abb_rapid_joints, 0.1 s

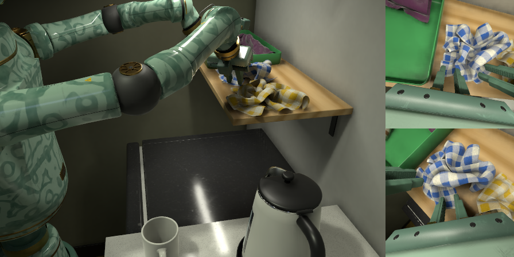R joints 98 2 -77 50 -116 80 -27, 643 57 357, 36 45 -82, 78 -62 0, 21. L joints 102 31 -83 85 97 -93 -103, 631 154 370, 58 -6 -81, -10 -100 0, 21. Torso joints 405. Base. Camera 348 -768 679, 18 86 -48, 98 -21 -1
T_ROB_R: MoveAbsJ [98.3,2.4,-76.6,50.2,-115.9,80.2,-26.8], vmax, fine, tool0;
T_ROB_R: g_MoveTo 21.1;
T_ROB_L: MoveAbsJ [102.5,31.4,-83.5,85.0,97.4,-92.9,-102.8], vmax, fine, tool0;
T_ROB_L: g_MoveTo 21.1;
Set_torso [405.1];
Set_base [0.0,0.0,0.0];

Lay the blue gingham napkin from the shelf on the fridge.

T_ROB_R: MoveAbsJ [98.1,2.2,-76.7,49.8,-115.9,80.0,-26.9], vmax, fine, tool0;
T_ROB_R: g_MoveTo 21.2;
T_ROB_L: MoveAbsJ [102.4,30.0,-83.0,81.2,99.1,-93.3,-105.2], vmax, fine, tool0;
Set_base [0.2,0.0,0.0];
